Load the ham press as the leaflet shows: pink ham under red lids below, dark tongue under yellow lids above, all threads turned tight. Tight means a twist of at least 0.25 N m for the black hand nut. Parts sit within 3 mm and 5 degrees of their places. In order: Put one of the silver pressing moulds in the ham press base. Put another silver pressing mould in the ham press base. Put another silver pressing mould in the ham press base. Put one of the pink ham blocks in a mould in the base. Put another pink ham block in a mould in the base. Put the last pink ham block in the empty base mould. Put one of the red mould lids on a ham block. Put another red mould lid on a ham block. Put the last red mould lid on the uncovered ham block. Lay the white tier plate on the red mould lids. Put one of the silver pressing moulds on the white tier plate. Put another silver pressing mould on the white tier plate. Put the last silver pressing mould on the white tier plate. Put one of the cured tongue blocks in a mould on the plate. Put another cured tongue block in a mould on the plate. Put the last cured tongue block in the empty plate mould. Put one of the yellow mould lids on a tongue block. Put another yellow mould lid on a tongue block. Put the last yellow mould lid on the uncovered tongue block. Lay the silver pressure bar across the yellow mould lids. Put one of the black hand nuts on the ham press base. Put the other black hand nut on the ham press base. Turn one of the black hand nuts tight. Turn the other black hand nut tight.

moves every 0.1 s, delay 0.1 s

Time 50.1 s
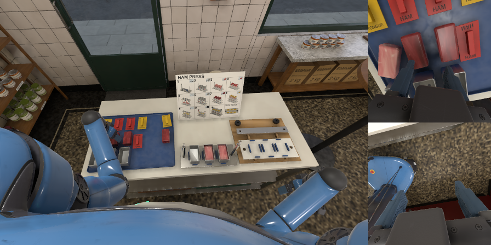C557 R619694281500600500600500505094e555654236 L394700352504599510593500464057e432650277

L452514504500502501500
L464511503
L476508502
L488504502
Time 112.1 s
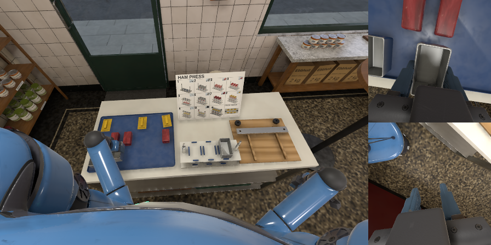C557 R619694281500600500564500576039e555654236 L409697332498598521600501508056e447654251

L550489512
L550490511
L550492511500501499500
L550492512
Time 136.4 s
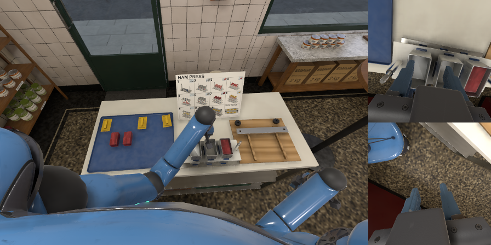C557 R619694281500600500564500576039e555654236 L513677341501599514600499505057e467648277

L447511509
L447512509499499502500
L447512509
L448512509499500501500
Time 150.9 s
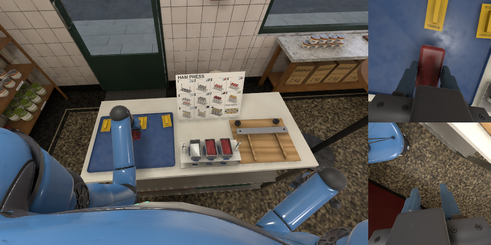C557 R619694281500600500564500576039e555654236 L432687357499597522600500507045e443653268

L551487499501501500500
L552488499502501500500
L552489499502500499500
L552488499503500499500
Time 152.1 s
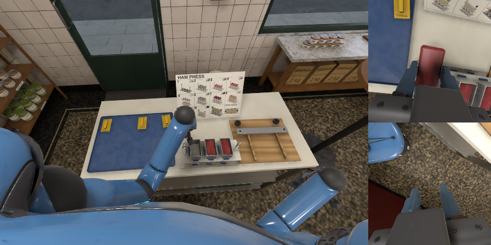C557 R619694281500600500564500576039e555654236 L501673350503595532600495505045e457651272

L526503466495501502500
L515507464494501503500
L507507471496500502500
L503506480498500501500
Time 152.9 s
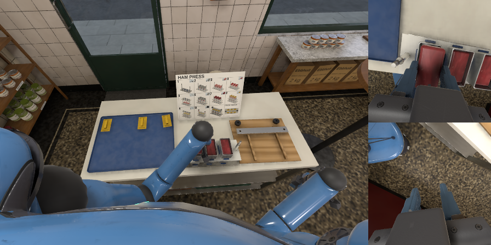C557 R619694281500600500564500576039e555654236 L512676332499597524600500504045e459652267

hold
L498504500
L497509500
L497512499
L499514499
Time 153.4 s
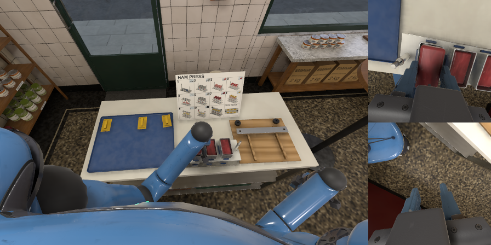C557 R619694281500600500564500576039e555654236 L511678332499597524600500504045e458652266

L500514500
L500512500
L500508500
hold
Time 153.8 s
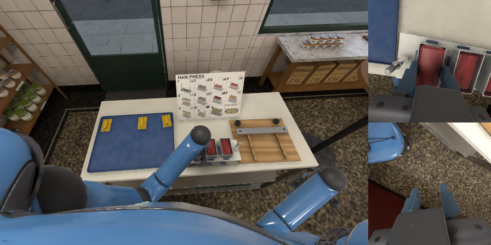C557 R619694281500600500564500576039e555654236 L511684332499597524600500504045e457652265

L500500500
hold
hold
hold
L500500499500500500512
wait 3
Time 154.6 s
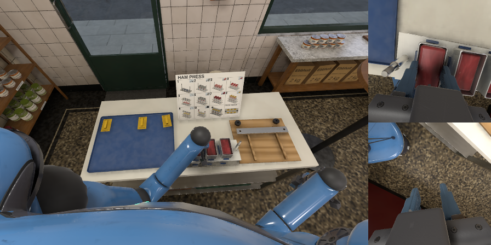C557 R619694281500600500564500576039e555654236 L511686331499597524600500504045e456652264

hold
hold
L500495502
L501486504
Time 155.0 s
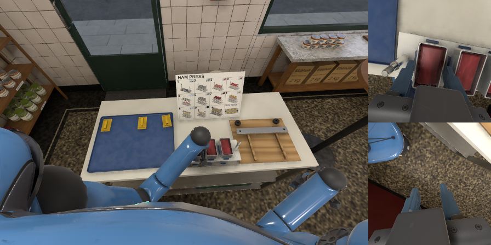C557 R619694281500600500564500576039e555654236 L511686331499597524600500504057e456652264

L503480510501498499500
L502478520502497498500
L497483529502497499500
L491492536501497500500
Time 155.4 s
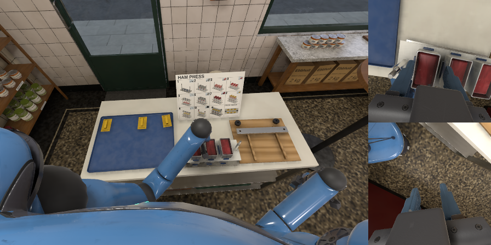C557 R619694281500600500564500576039e555654236 L512677338500596526600498507057e460651269

L483502540500497501473
L477510540499497501500
L474515538499497501500
L471519535500497501500
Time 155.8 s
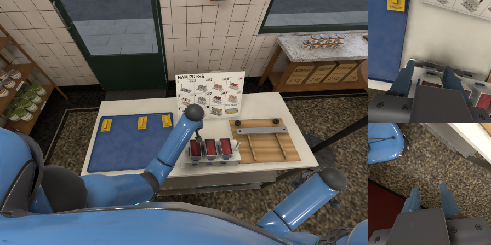C557 R619694281500600500564500576039e555654236 L504679356498597525599499512057e462649277

L470523532
L470525530501498501500
L470526529501497500500
L470527529501498500500
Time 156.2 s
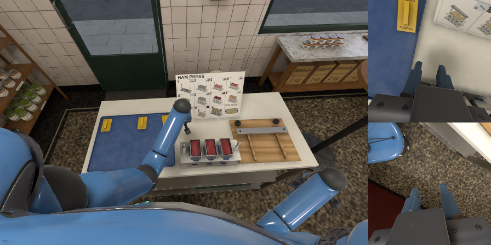C557 R619694281500600500564500576039e555654236 L490690370496597525599500515030e460648284

L470527529501498500500
L470528528500498500500
L471526528501498500500
L472525526
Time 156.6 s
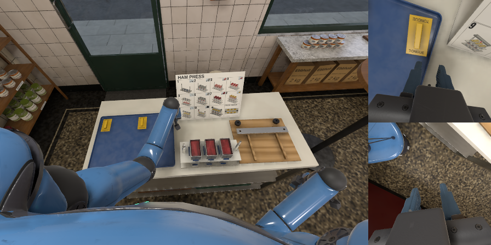C557 R619694281500600500564500576039e555654236 L477702383496597525598500519030e457645291

L477521521
L484514515
L491508509
L496503503500499501500
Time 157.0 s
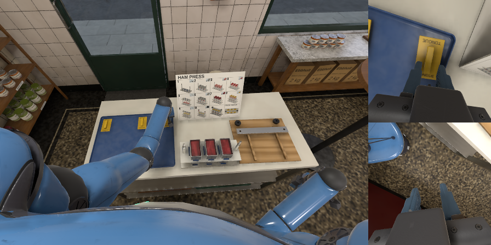C557 R619694281500600500564500576039e555654236 L468710392495597525598500519030e455641299

hold
L501499499500500500500
hold
L500500500
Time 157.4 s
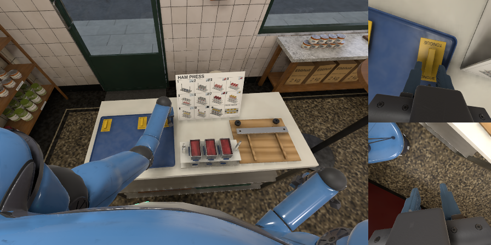C557 R619694281500600500564500576039e555654236 L468710392495597525598500520030e455641300

L499504502
L499509504
L500512504
L500512504
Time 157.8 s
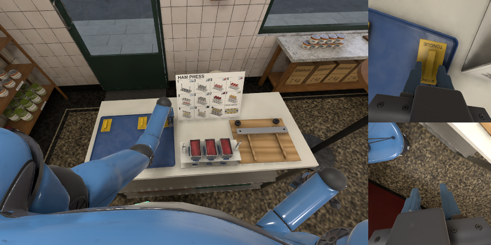C557 R619694281500600500564500576039e555654236 L467713393495597525598500520030e455640301

L499509503
hold
hold
L500499499500500500476
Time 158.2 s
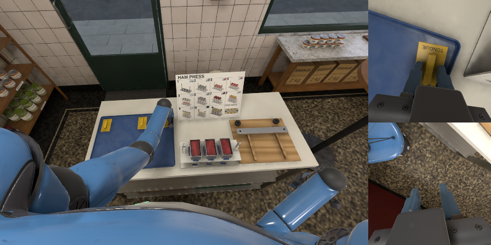C557 R619694281500600500564500576039e555654236 L467717394495597525598500520030e455638304

hold
hold
hold
hold
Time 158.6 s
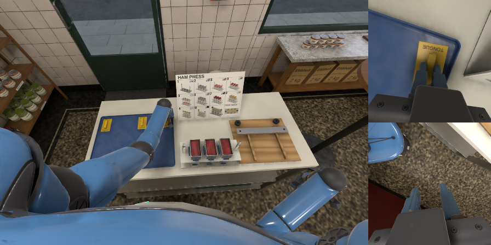C557 R619694281500600500564500576039e555654236 L467716394495597525598500520014e455638304

hold
L500500500
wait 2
L501490500
L503479499
L510470493
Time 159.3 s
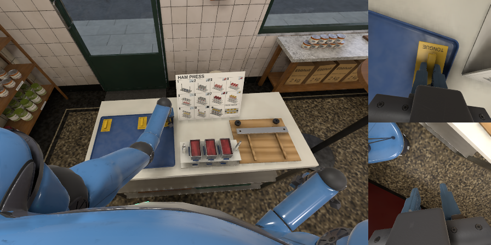C557 R619694281500600500564500576039e555654236 L468713394495597525598500520013e455639303

L518465486500501500500
L526465481
L531469477500501500500
L535473475
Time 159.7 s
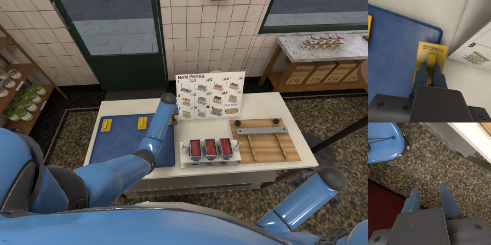C557 R619694281500600500564500576039e555654236 L477699388495597526598500519013e457642297

L537476475500501500500
L538479474499502500500
L539480473499502500500
L539481472500502500500
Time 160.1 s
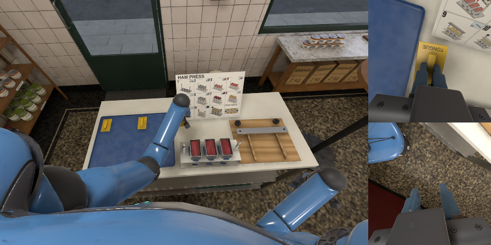C557 R619694281500600500564500576039e555654236 L493688376496597526599500517013e461645290

L539483472500503500500
L540485472499503500500
L541486473499503500500
L541487473500503500500
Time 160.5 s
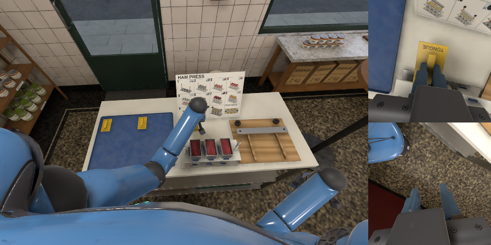C557 R619694281500600500564500576039e555654236 L511681364496597526599500513013e467645286

L541489472500503499500
L541491471500503499500
L540493471500503500500
L540496471500503500500
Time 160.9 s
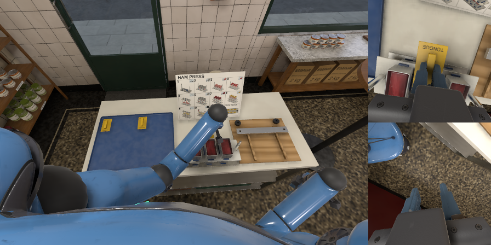C557 R619694281500600500564500576039e555654236 L527677352498596526600500509013e474644283

L540500471499503500500
L535506472
L529509475500501499500
L519509482
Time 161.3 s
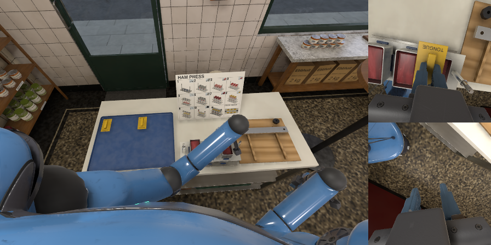C557 R619694281500600500564500576039e555654236 L544677340498597526600501505013e482642280

L510507489
L505505494
L503503496
hold
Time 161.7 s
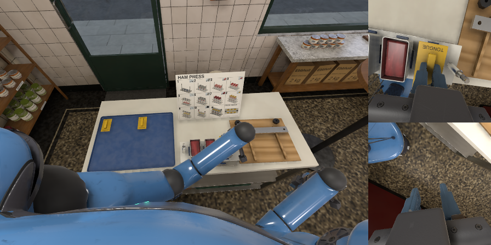C557 R619694281500600500564500576039e555654236 L550681334499597526600500505013e484642278

L500500500
L500500500
hold
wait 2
L501503500
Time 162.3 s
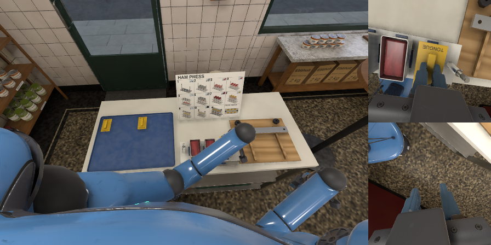C557 R619694281500600500564500576039e555654236 L550681333499597526600500505013e484642278

L502507500
L502508500
L500507499
hold
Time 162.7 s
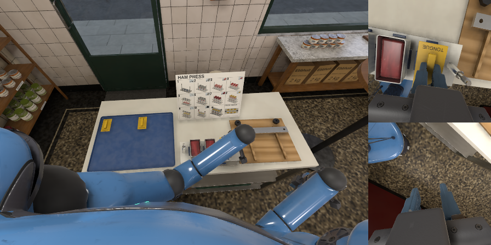C557 R619694281500600500564500576039e555654236 L551684333499597526600500505013e484641277

L500501500
hold
hold
L500500500500500500517
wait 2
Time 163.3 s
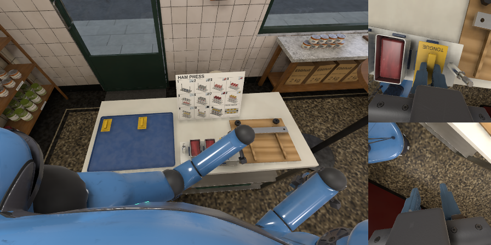C557 R619694281500600500564500576039e555654236 L551684333499597526600500505013e484642278

hold
hold
hold
L500498500
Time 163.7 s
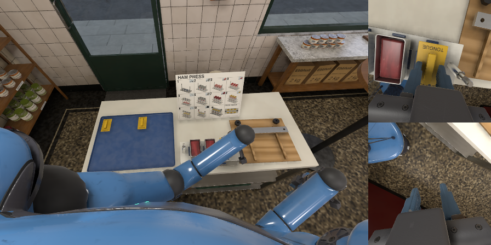C557 R619694281500600500564500576039e555654236 L551685333499597526600500505030e484642277

L499489500
L497479501
L489475505
L480476510
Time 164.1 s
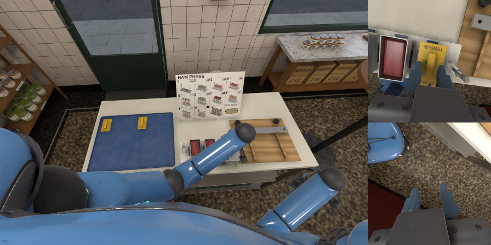C557 R619694281500600500564500576039e555654236 L550680333499597526600500505030e484641278

L467482516
L456490520
L452499522
L451506522501499500500
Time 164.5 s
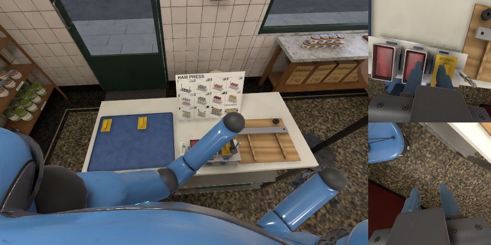C557 R618694281500600500564500576039e555654236 L537672340499597526600500505030e478644279

L452511521
L453514521
L453516520
L454518520
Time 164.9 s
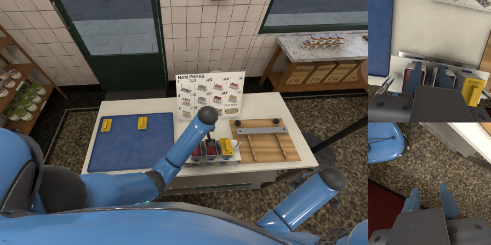C557 R619694281500600500564500576039e555654236 L518675349500596526600499505030e467648278

L454519520
L454519520500499501500
L454519520
L454518520
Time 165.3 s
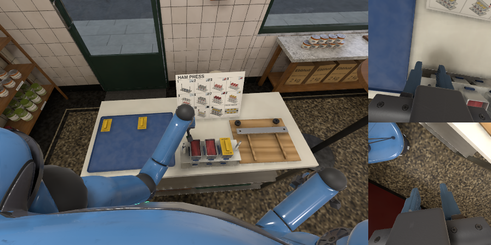C557 R619694281500600500564500576039e555654236 L494685359499597526600499506030e458650276

L454517520
L454517520500499500500
L453517520
L453516520
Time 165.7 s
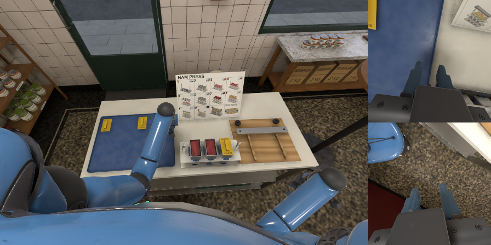C557 R619694281500600500564500576039e555654236 L474693368499597526600499507030e452650277

L453516520
L454516520
L454516520
L454516520
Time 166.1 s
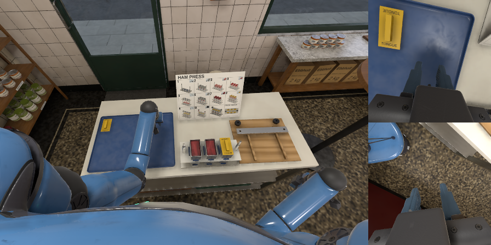C557 R619694281500600500564500576039e555654236 L455700376499597526600499507030e448649282

L455517519
L459516517
L469512513
L479508509
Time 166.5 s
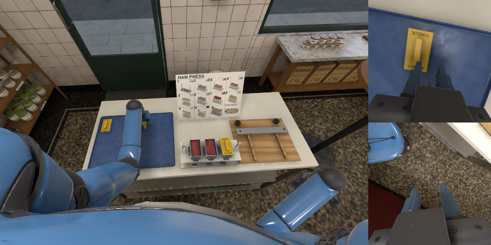C557 R619694281500600500564500576039e555654236 L435707385499597526600499507030e442646291

L490503504
L498500501
hold
hold
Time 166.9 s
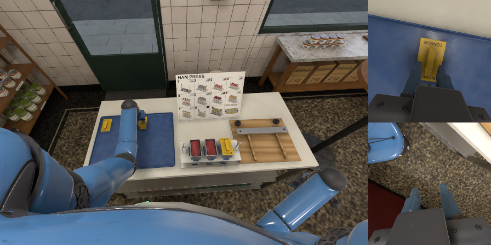C557 R619694281500600500564500576039e555654236 L427711388499597526600500507030e440644294

hold
hold
L500506502
L500512505
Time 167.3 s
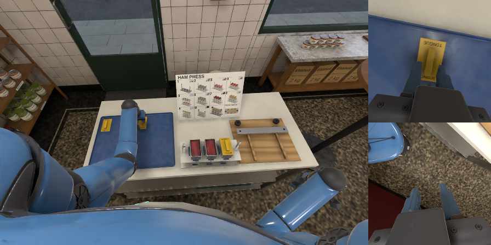C557 R619694281500600500564500576039e555654236 L427711388498597526600500507030e440644294

L500513505
L500511503
L500507502
L500502501500499500500
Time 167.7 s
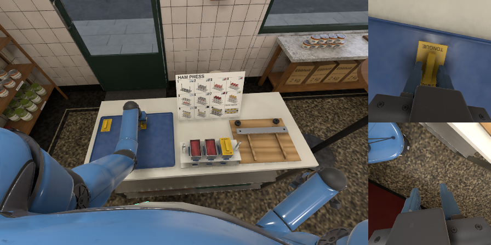C557 R619694281500600500564500576039e555654236 L427716390498597526600500507030e439642297

hold
L500499499500500500476
hold
hold
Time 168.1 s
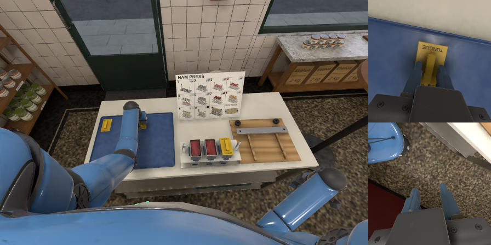C557 R619694281500600500564500576039e555654236 L427716390498597526600500508030e439642298

hold
hold
hold
hold
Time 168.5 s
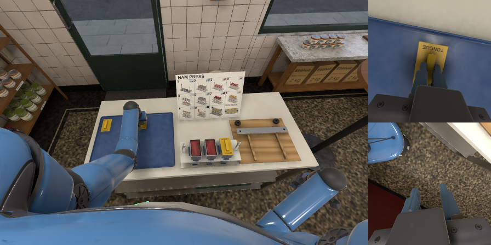C557 R619694281500600500564500576039e555654236 L427716390498597526600500508013e439642297

hold
L501490500
L503479498
L512470494
L524467490
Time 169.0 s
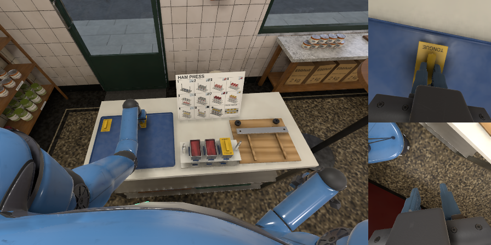C557 R619694281500600500564500576039e555654236 L428710389498597526600500508013e440643296

L534469486
L540473483
L543477482
L544480482499501500500
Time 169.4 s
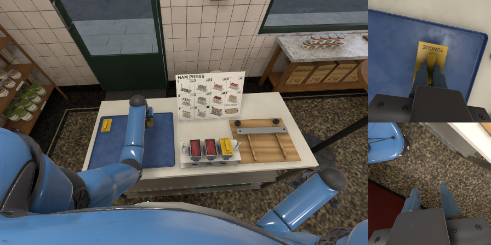C557 R619694281500600500564500576039e555654236 L444697383498596526600500508013e444647289

L545482481
L546482481
L546483481
L546484481
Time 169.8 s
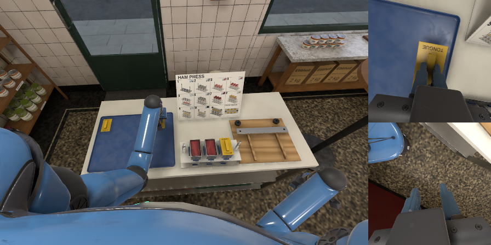C557 R619694281500600500564500576039e555654236 L464689374498597526600500507013e450649283

L546485481499501500500
L547486481
L546487479
L545488477499501500500
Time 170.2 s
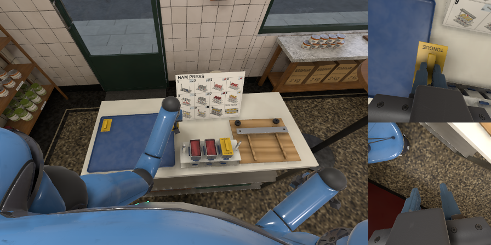C557 R619694281500600500564500576039e555654236 L484682366498597525600501506013e456649281

L544489475
L543490473
L543492471
L541493470
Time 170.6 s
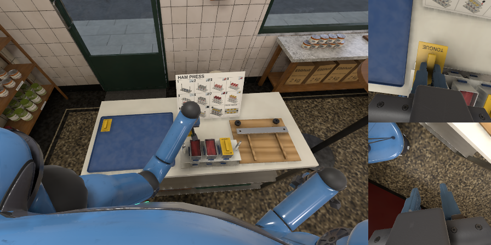C557 R619694281500600500564500576039e555654236 L504678354498597525600501505013e462649278

L540495469500501500500
L540498468501501499500
L537503471
L531508474
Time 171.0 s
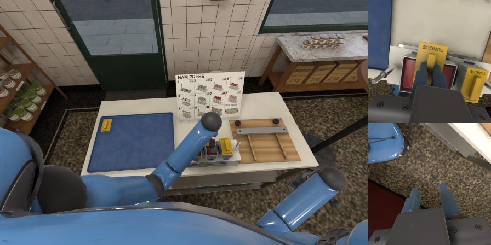C557 R619694281500600500564500576039e555654236 L522676340498597526600501505013e467648275

L522509481
L513508489
L507505494500500499500
L503503497
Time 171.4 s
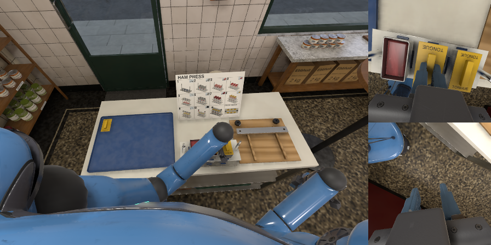C557 R619694281500600500564500576039e555654236 L530680333498597526600500505013e470648273

hold
hold
hold
L500504500
L500508500
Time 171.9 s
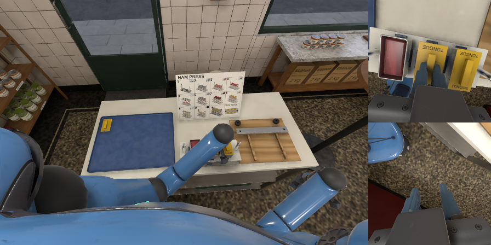C557 R619694281500600500564500576039e555654236 L531681332499597526600500505013e470648272

L500509499
L500507500
L500503500
hold
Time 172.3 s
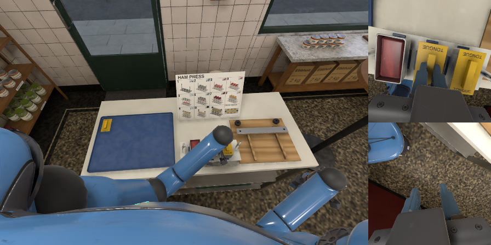C557 R619694281500600500564500576039e555654236 L531684332499597526600500505013e470649272

hold
L500500500500500500517
hold
hold
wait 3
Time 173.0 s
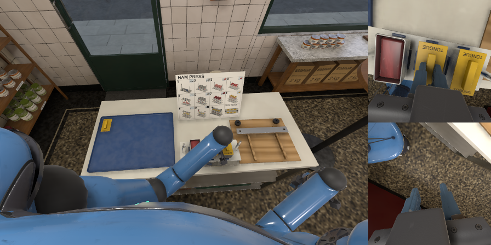C557 R619694281500600500564500576039e555654236 L531684332499597526600500505016e469649272

hold
hold
L500494500
L499484500
L493477502
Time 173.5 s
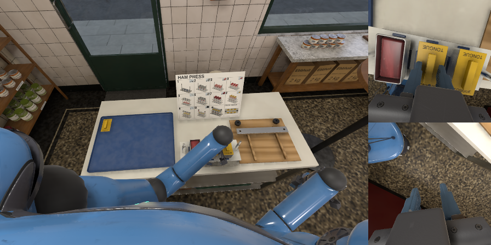C557 R619694281500600500564500576039e555654236 L531684332499597526600500505030e470649272

L484475505
L472478509500500501500
L460484513
L452491516
